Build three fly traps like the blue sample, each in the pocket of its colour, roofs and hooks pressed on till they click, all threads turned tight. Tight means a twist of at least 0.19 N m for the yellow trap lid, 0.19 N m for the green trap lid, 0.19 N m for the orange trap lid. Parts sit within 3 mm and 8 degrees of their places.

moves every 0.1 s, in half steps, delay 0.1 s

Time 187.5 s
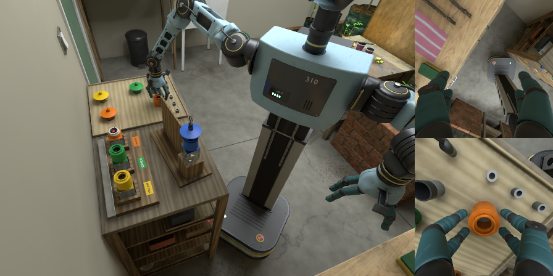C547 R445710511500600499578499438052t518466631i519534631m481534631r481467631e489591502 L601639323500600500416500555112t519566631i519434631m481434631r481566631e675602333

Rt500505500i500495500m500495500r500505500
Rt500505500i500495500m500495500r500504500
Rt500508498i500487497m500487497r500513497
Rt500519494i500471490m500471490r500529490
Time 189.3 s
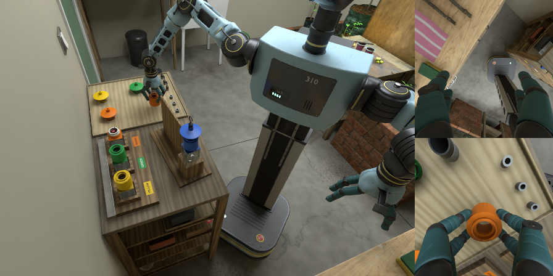C547 R441702501500600500597500477039t519473630i519528631m481528631r481473631e490588502 L601639323500600500416500555112t519566631i519434631m481434631r481566631e674602333

R462454409500384500500
R461458406499378502500
R461458406499374502500
R462460404499370502500e485520494
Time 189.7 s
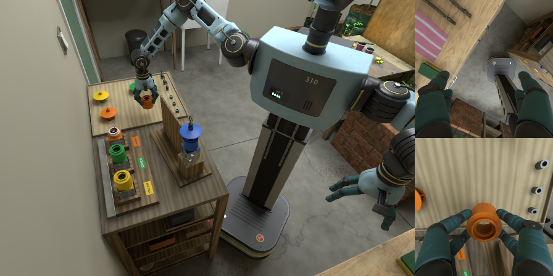C547 R435695487500600500592500539039t519473630i519528631m481528631r481473631e489587501 L601639323500600500416500555112t519566631i519434631m481434631r481566631e674602333

R462460404500366500500
R461460406500364500500
R461460406500364500500
R461460406499366502500
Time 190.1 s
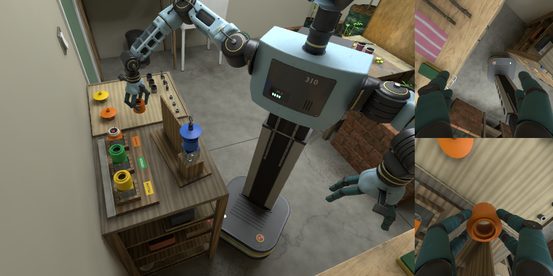C547 R428689472500600500543500590039t519473630i519528631m481528631r481473631e486591500 L601639323500600500416500555112t519566631i519434631m481434631r481566631e674602333

R462460404499368502500
R464460405499370502500
R462462404500374500500
R462464404500380500500
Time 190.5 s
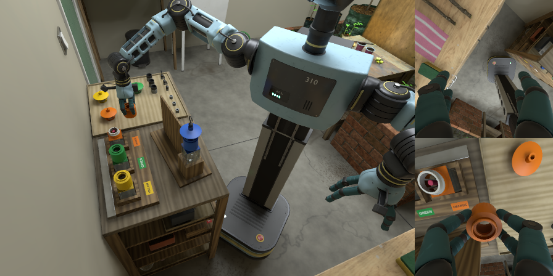C547 R422683457500600500473500596039t519473630i519528631m481528631r481473631e480595495 L601639322500600500416500555112t519566631i519434631m481434631r481566631e674602333

R462468404500388500500
R462474404500396500500
R464480409499404502500
R470490425499418502500
